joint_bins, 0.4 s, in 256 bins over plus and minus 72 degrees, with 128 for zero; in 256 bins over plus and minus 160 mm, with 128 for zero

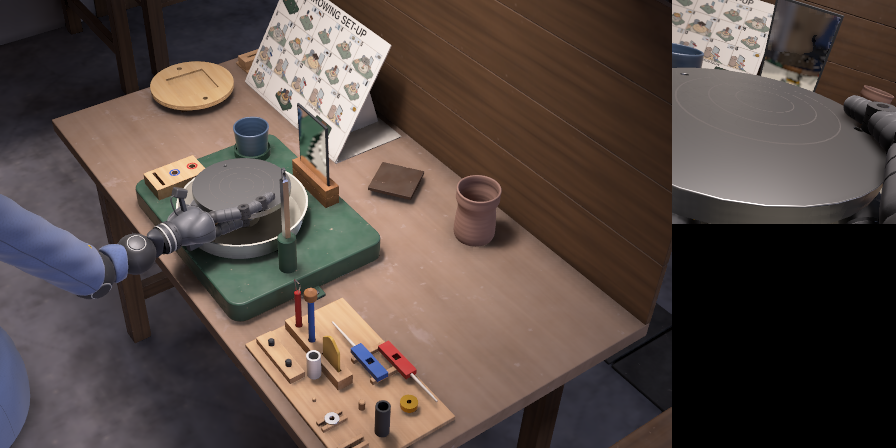R joints 17 73 -76 91 55 3 150, 707 -623 884, 99 16 -3, 17 -96 22, 71, tips 0 -57 177, 15 64 180, -15 9 178. Torso joints 842. Base. Camera 36 -1980 2106, 41 63 -65, 83 -55 0

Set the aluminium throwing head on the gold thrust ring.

128 128 128 128 128 128 128 255 128 99 125 128 161 117 128 194 119 128 128 128 128
